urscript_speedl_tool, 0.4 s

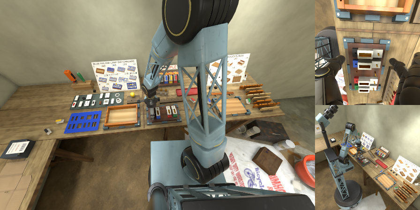R -47 758 463, 1 100 1, -11 -1 99, 129, tips 0 -77 176, 30 124 157, 0 75 178, -30 125 157. Base. Head -2 56. Camera 859, 0 83 56, 100 0 0

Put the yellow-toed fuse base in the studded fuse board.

speedl(in_tool([0.000, -0.001, -0.093, 0.00, 0.00, 0.00]), a=5)
rq_move(38)
set_thumb([0.000, 0.000, 0.000])
set_index([0.000, 0.000, 0.000])
set_middle([0.000, 0.000, 0.000])
set_ring([0.000, 0.000, 0.000])
set_base([0.000, 0.000, 0.000])
set_head([0.00, 0.00])
